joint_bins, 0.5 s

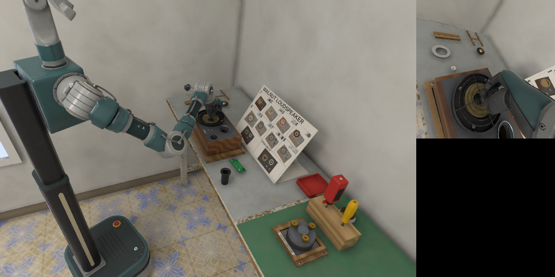R joints 43 25 -32 83 35 -72 11, 661 -135 125, 0 1 -100, 96 27 0, 0, tips 15 44 121, 22 52 122, 6 51 121, -10 40 61, -21 39 55. Torso joints 770. Base. Camera -180 -970 898, 55 56 -62, 73 -68 3

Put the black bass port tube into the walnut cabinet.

138 130 131 139 132 110 131 34 127 118 132 129 132 130 128 132 130 128 128 130 128 128 130 129 128 128 128
